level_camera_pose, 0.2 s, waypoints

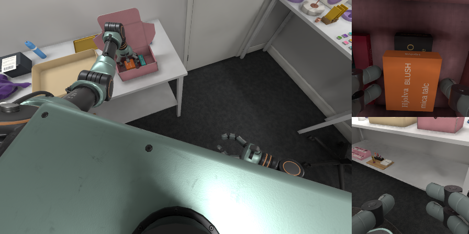R 208 584 116, -79 35 50, 53 0 85, 35, tips 0 -26 146, 12 25 147, -12 25 147. L -292 639 626, -5 99 14, -93 0 -37, 64, tips 0 41 145, 12 -40 147, -12 -40 147. Base. Head 17 68. Camera 680, 0 93 38, 100 0 0
R552646279421535550553500585035t500500500i500500500m500500500 L427660407495599514407500463064t500500500i500500500m500500500 B500500500 E500500

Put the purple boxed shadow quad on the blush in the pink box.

L427658406495599514407500463065t500501500m500499500
